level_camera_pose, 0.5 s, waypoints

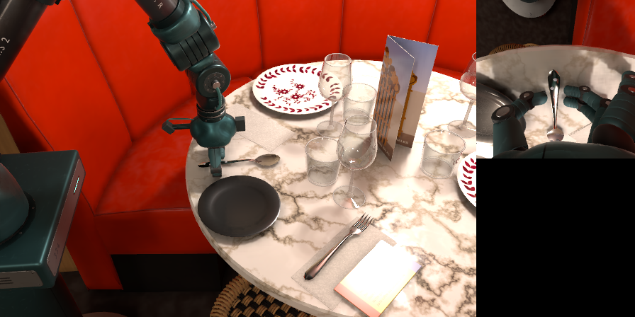R -85 737 797, 0 100 2, -5 -2 100, 25, tips 0 -23 128, 35 102 130, 12 20 130, -12 20 130, -35 102 130. Camera 737, -3 67 74, 100 5 0
R479684449500600502495498600025t500500500i500500500m500500500r500500500l500500500

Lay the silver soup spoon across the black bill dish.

R479685449500600502495498600014t500504501m500493500r500493500
